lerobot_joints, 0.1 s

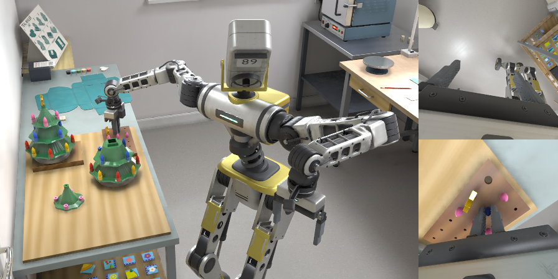R joints 102 127 -113 83 -96 76 21, 80 -673 843, 0 0 -100, -90 -45 0, 12. L joints -3 116 10 101 117 -91 14, 359 435 1105, 0 0 -100, 0 -100 0, 110. Torso joints 413. Base. Camera 1221 917 1942, -64 -58 -51, -67 74 0
{"right_j1.pos": 101.8, "right_j2.pos": 127.5, "right_j3.pos": -113.0, "right_j4.pos": 82.8, "right_j5.pos": -95.8, "right_j6.pos": 75.9, "right_j7.pos": 21.1, "right_grip.pos": 11, "left_j1.pos": -2.6, "left_j2.pos": 115.8, "left_j3.pos": 9.9, "left_j4.pos": 101.1, "left_j5.pos": 116.6, "left_j6.pos": -91.4, "left_j7.pos": 14.3, "left_grip.pos": 100, "t1.pos": 412.8, "forward.pos": 0.0, "left.pos": 0.0, "turn_left.pos": 0.0}

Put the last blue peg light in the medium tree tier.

{"right_j1.pos": 100.9, "right_j2.pos": 127.7, "right_j3.pos": -111.5, "right_j4.pos": 83.6, "right_j5.pos": -95.6, "right_j6.pos": 76.8, "right_j7.pos": 21.5, "right_grip.pos": 0, "left_j1.pos": -2.5, "left_j2.pos": 115.8, "left_j3.pos": 9.9, "left_j4.pos": 101.1, "left_j5.pos": 116.6, "left_j6.pos": -91.4, "left_j7.pos": 14.3, "left_grip.pos": 100, "t1.pos": 412.8, "forward.pos": 0.0, "left.pos": 0.0, "turn_left.pos": 0.0}
